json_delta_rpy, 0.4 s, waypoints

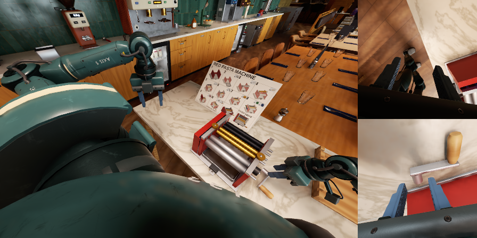R 510 -67 57, 3 38 -93, -99 11 2, 40. L 260 423 262, 0 -1 -100, 82 -57 0, 60. Base. Head 48 46. Camera 83 60 572, 46 52 -72, 75 -66 0

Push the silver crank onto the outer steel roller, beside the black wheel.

{"right": {"position": {"x": 2.0, "y": 16.7, "z": -38.7}, "rotation": {"roll": 0.0, "pitch": -0.1, "yaw": -0.4}, "grip": 0.33}, "base": {"forward": 0.0, "left": -0.1, "turn_left": 0.0}, "head": {"pan": -0.1, "tilt": 0.0}}
